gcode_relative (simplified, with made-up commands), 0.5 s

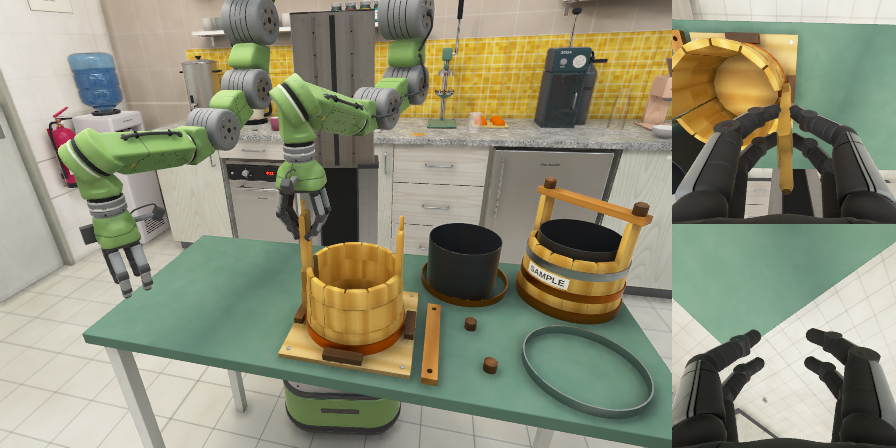R 570 -368 961, 0 0 -100, 71 71 0, 49, tips 18 -33 146, 18 32 146, -18 32 146, -18 -32 146. L 480 -28 1029, 0 0 -100, -19 -98 0, 7, tips 18 12 146, 18 -11 147, -18 -11 147, -18 13 146. Base. Camera 1169 96 1370, -90 -8 -43, -7 100 -4

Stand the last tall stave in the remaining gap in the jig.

T1 G91 G1 X-0.3 Y0.3 Z0.0 A0.0 B0.0 C0.0 S49.5
T2 G91 G1 X1.4 Y5.7 Z-7.8 A0.5 B-0.5 C-0.5 S0.0
